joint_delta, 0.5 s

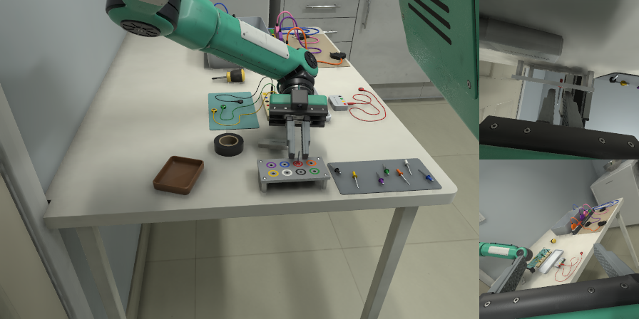R joints 6 28 -2 95 -73 55 -53, 611 -251 209, 55 83 -7, 76 -53 -38, 110. L joints 55 27 -96 70 116 -106 47, 391 168 49, -92 -2 -39, 2 -100 0, 14. Torso joints 733. Camera -197 226 447, 81 7 -58, 9 -100 0

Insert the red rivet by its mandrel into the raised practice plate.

R500500500499500500500500 L527491486479520489489537
